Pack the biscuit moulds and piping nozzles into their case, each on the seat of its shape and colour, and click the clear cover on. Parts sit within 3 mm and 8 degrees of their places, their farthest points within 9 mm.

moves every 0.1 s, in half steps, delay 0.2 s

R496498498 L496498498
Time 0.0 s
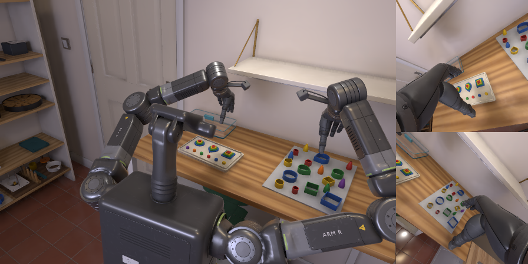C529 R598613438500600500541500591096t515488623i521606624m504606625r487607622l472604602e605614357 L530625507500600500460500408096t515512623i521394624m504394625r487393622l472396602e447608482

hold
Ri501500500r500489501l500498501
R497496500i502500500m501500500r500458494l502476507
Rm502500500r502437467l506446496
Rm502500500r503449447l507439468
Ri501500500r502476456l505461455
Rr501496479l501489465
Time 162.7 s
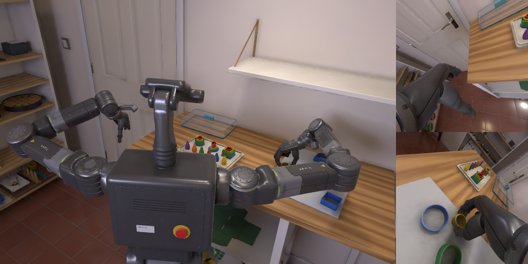C529 R600684504500600500405500531032t515522625i524569625m506569625r490540566l479539560e613633425 L419658523500600500492500400096t515512623i521394624m504394625r487393622l472396602e351630458

Rt501514497m500494498l501501497
Rt501514497i499493498m500493498r500500497
Ri499492498r500500497l501500497
Rl500500498
Rr500500497l500500498
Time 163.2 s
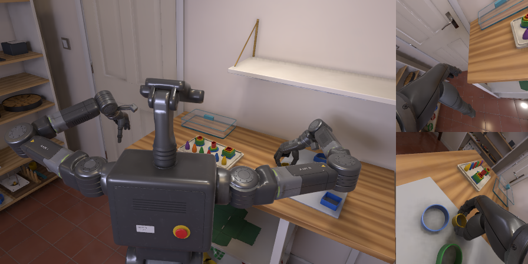C529 R600685504500600500405500531029t515524624i524568625m506568625r490540562l479540556e613634425 L419658523500600500492500400096t515512623i521394624m504394625r487393622l472396602e351630458

Rr500500497l500500498
hold
Rr500501497l500501498
R500488500
R500466500
R496442501500506500500
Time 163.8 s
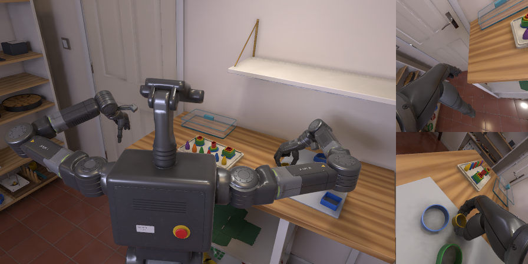C529 R600685504500600500405500532029t515524624i524568625m506568625r490540558l479540553e613634425 L419658523500600500492500400096t515512623i521394624m504394625r487393622l472396602e351630458

R491426502500520500500r499501499l500501499
R479430506500534500500
R461448515500544500500
R444472526500552500500r500502499
R433488531500560500500e502494483 Le498500501
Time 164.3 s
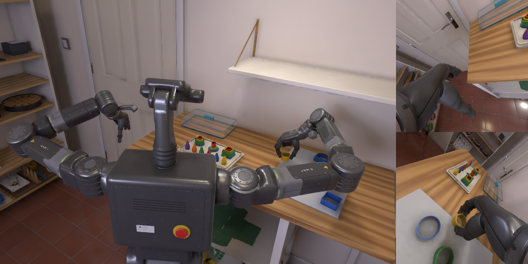C529 R598670505500600500412500547029t515524624i524568625m506568625r490542556l478542551e614632422 L419658523500600500492500400096t515512623i521394624m504394625r487393622l472396602e351630458

R426494532500568500500
R426496532500570500500
R429498530500570500500
R434498529501570502500
R436498529501570502500e490476536
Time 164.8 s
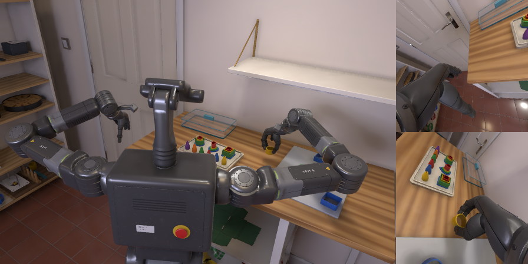C529 R581668513501600499450501586029t515524624i524568625m506568625r490543556l478542551e614631420 L418658523500600500492500400096t515512623i521394624m504394625r487393622l472396602e351630458

R436498529501570502500e486466551
R440498527500570500500
R440498527500572500500
R441500528500572500500
R439498529502570499500e444454601
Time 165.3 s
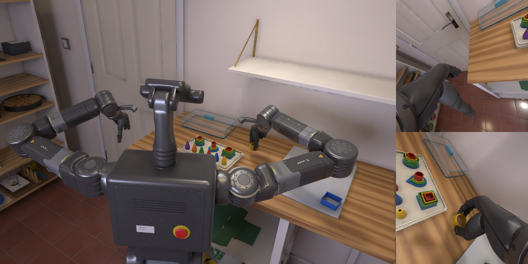C529 R565668521500600500508500600029t515524624i524568625m506568625r490543556l478542551e611624431 L418658523500600500492500400096t515512623i521394624m504394625r487393622l472396602e351630459

R438498528500570500500e430452605
R438498528500570500500
R436498529501572502500
R434500529500570500500
R432498530500570500500e393484591
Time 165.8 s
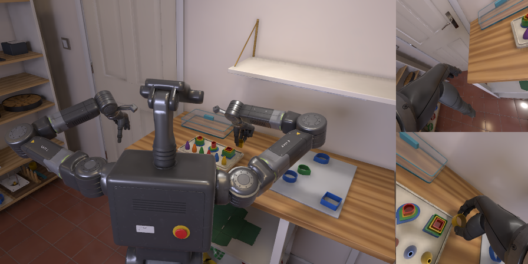C529 R551668527500600500560500580029t515524624i524568625m506568625r490543556l478542551e596614456 L418658523500600500492500400096t515512623i521394624m504394625r487393622l472396602e351631459

R429500530500570500500e382476579
R426498532502568499500e369466566
R423498534502566499500e360474558
R429504530502558499500e373486542
R446516522501544502500e403506532
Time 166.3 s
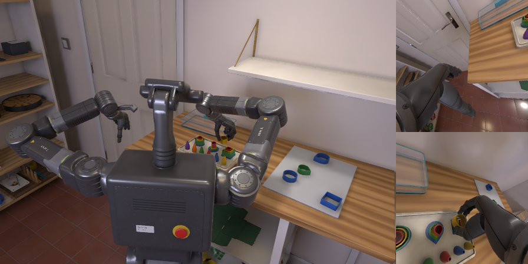C529 R531669537501600500597500525029t515524624i524568625m506568625r490543556l478542551e568608477 L418658523500600500492500400096t515512623i521394624m504394625r487393622l472396602e351631459

R470516513501528502500e442510517
Re477512510
hold
hold
hold
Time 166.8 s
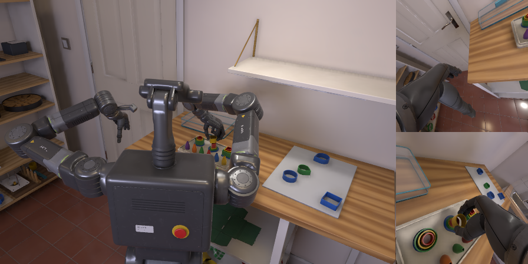C529 R521671541500600500600500497029t515524624i524568625m506568625r490543556l478542551e547608485 L418658523500600500492500400096t515512623i521394624m504394625r487393622l472396602e351631459

hold
hold
hold
hold
R505498496
R506498498
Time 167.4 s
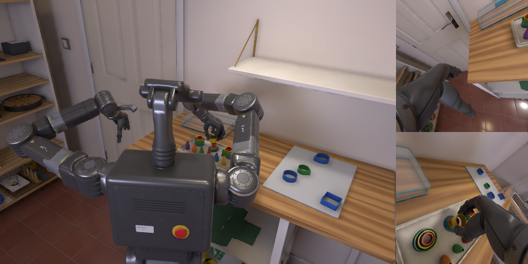C529 R521671541500600500600500497029t515524624i524568625m506568625r490543556l478542551e548608485 L418658523500600500492500400096t515512623i521394624m504394625r487393622l472396602e351631459

R506498498
hold
hold
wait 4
R503514498500502500500
R503530498
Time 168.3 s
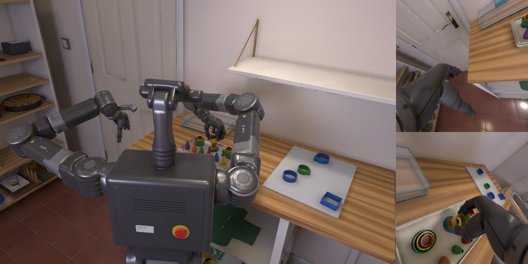C529 R522671541500600500600500498029t515524624i524568625m506568625r490543556l478542551e548608485 L418658523500600500492500400096t515512623i521394624m504394625r487393622l472396602e351631459

R503538498
R502532499
R502524499
R502516499
hold
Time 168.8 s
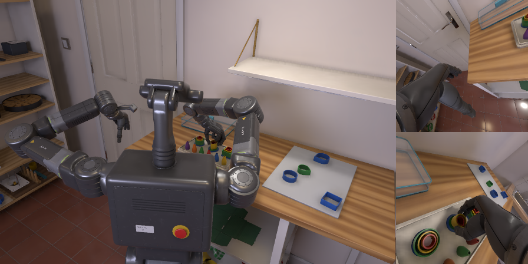C529 R522679541500600500600500497029t515524624i524568625m506568625r490543556l478542551e548612486 L418658523500600500492500400096t515512623i521394624m504394625r487393622l472396602e351631459

hold
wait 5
Rt500507499i500496499m500497499
Rt500501500i500499500m500499500
Rt500499500i500501500m500501500
Rt500499500i500502500m500502500
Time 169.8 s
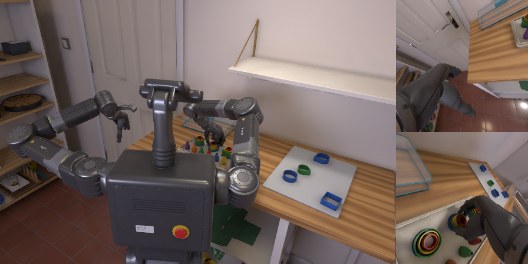C529 R522681541500600500600500497029t515523624i524568625m506568625r490543556l478542551e548613486 L418658523500600500492500400096t515512623i521394624m504394625r487393622l472396602e351631459

Rt500498500i500503500m500503500
R503496498t500498500i500503500m500503500
R502484496t500492500i500509500m500509500r500498504l500499503
R502470496t500487500i500514500m500514500
R506456495500496500500t500483500i500517500m500517500r500498507l501498506e506472488
R517448492500492500500t500489500r500500504e517464482
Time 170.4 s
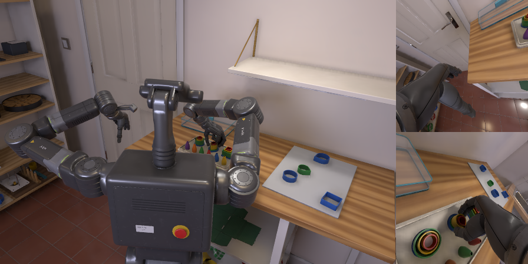C529 R522680541500600500600500497039t515519624i524573625m506573625r490543556l478541552e548612486 L418658523500600500492500400096t515512623i521394624m504394625r487393622l472396602e351631459

R535452486500488500500r500500504l500500503e536462475
R554470476500484500500r500500502l500500502
R581486465500478500500r500500502
R604496455500472500500r500500502
R619500448500466500500l501500501
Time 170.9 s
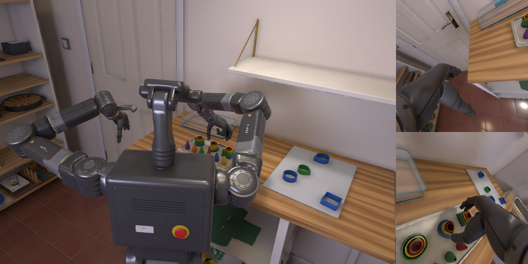C529 R528670538500600500600500505071t515504624i524590625m506590625r490541564l478540558e555605481 L418658523500600500492500400096t515512623i521394624m504394625r487393622l472396602e351631459

R625500446500462500500r500499501e627494409
R628500444500458500500r500499501e626502392
R627502442500456500500e623526382
R628504444500454500500e622560370
R630502445500454500500e609584363
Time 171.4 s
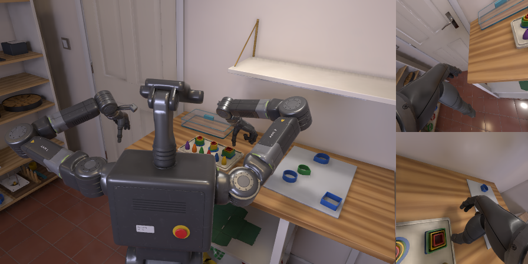C529 R558669526500600500594500535071t515504624i524590625m506590625r490540566l479539559e587603461 L418658523500600500492500400096t515512623i521394624m504394625r487393622l472396602e351630459

R630502445500456500500e589598357
R628500444500458500500
R630504442499460498500
R624506444499462498500
R610514450499468498500
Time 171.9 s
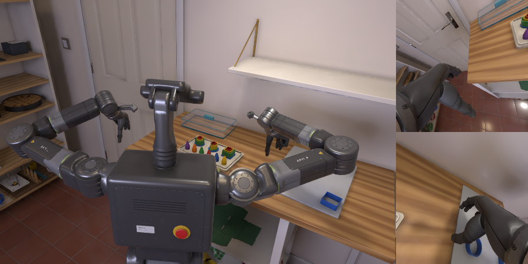C529 R590670512499600500573500569071t515504624i524590625m506590625r490540566l479539559e612623426 L419658523500600500492500400096t515512623i521394624m504394625r487393622l472396602e351631459

R594522458500476500500
R570522469500484500500
R548516480500488497500
R524508492
R506502498
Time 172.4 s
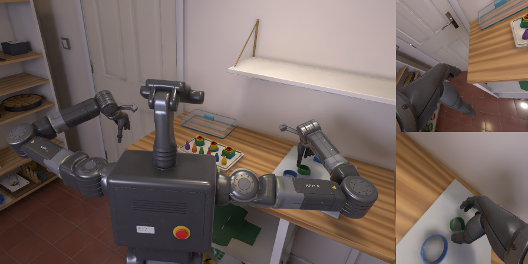C529 R617675501499600500553500585071t515504624i524590625m506590625r490540566l479539559e615640403 L419658523500600500492500400096t515512623i521394624m504394625r487393622l472396602e351631459

hold
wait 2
R497498500
R496498501
R494498502
hold
